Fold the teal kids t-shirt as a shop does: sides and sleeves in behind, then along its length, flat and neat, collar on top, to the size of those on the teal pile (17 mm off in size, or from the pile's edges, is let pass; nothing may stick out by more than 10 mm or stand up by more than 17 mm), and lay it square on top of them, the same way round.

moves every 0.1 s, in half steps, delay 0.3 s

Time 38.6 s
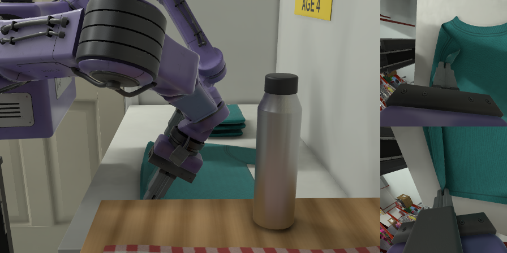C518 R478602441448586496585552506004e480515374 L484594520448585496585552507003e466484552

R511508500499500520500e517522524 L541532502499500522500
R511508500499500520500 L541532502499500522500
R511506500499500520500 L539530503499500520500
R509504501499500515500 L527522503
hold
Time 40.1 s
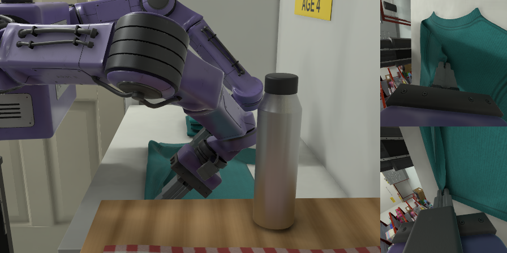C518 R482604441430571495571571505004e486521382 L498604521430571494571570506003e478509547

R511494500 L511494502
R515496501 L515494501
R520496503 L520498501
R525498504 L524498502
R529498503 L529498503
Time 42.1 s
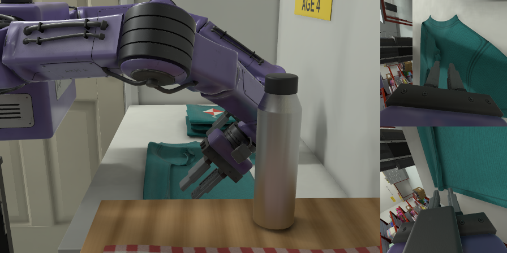C518 R497597442430571495571571505022e489518389 L513597522430571494571570506022e480517543

R478496499503500473500 L471496497503500473500
R476496498504500469500 L467496497502502470500
R474498499503500467500 L464498496500502466500
R473500497502500463500 L462500495502502463500
R471500497504500463500e466490453 L460500495504500463500
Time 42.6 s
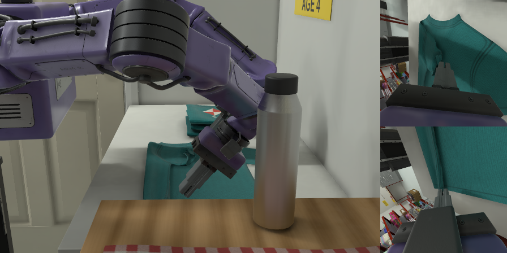C518 R495596442438578495578562506002e487516385 L510596522438578495578562507003e478508545

R470502498503500461500 L457502494503500461500
R470504498503500461500 L457502494503500461500
R470506500503500461500 L457504494503500461500
R470506500503500461500 L457506494503500461500
R470508500503500461500 L457508494502500463500
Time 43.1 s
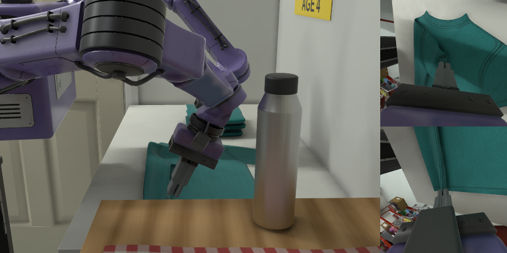C518 R489597442459591497591541507002e480512375 L502597521459591497591541507003e470490548

R470510500504500463500 L460510495502500463500
R474510499504500464500e475506473 L464510496503500467500
R476510498504500469500e479510478 L467510497504500469500
R478508499503500471500 L471510496503500471500
R481510500502500476500 L475510496502500476500
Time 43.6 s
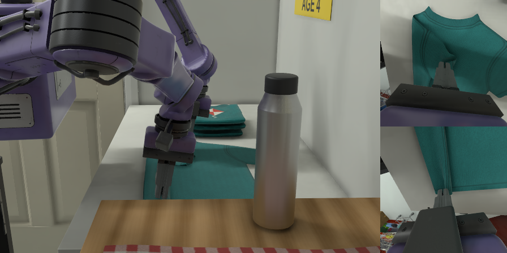C518 R483598442485599498599515507002e474511368 L494598520484599499598516507003e461477546

R487516500 L482518498
R494526500 L489526500
R498530501 L496530499
R500528500 L502528499
R500518500 L502520499
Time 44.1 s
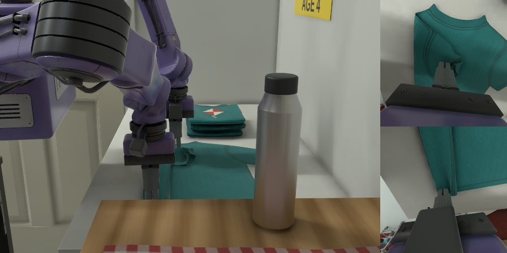C518 R480601441502600500600498507002e471512365 L489600519501600501600499507003e455470538

hold
hold
hold
hold
hold
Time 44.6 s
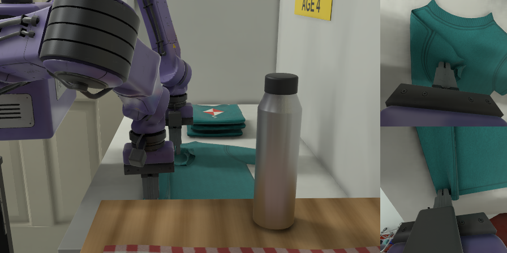C518 R480605441502600500600498507002e472514366 L488605519501600501600499507003e458473535

R500502500
hold
R500504500 L500502500
R500504500
R500504500 L500504500
hold
R500502500 L500504500
R500502500
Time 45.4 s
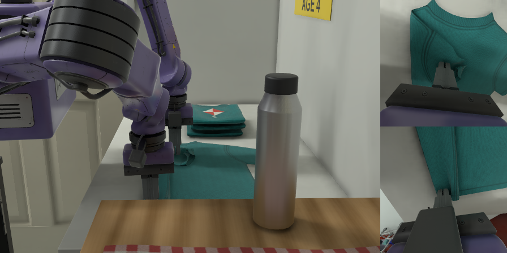C518 R480605441502600500600498507002e473514366 L488605519501600501600499507003e458473535

R500504500 L500502500499500498497
L500502500
L500502500500500500505
L498500501500500500500
L500500500500500500497
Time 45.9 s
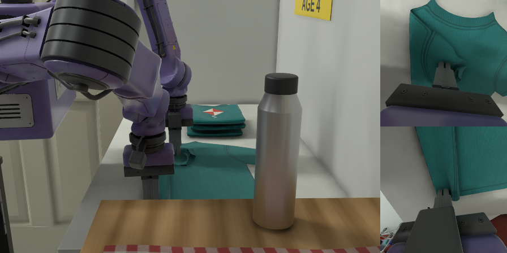C518 R480606441502600500600498507002e473514366 L489606519501600501600499507001e458474535

L500500500
L500502500500500500506
hold
hold
hold
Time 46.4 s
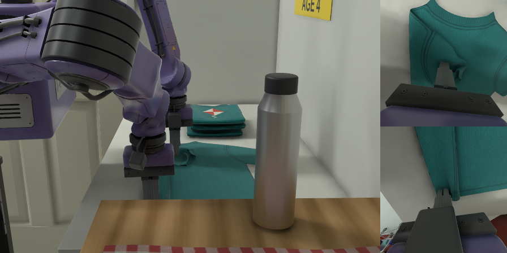C518 R480606441502600500600498507002e473514366 L488606519502600500600498507000e458474535

hold
hold
R500502500
hold
hold
L500502500
R500502500
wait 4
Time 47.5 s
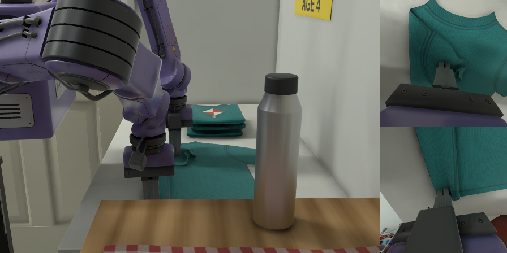C518 R480606441502600500600498507002e473514366 L488606519502600501600498507002e459474535

R500502500 L500502500
L503502501
R503502501 L504502501
R504502501500500500507 L509500501500500500508
R506502500 L511500500
R508502499500500500505 L513502502500500500509
R508502499 L513502502
R509502501500500500505 L513502502500500500508
R509502501 L513502502
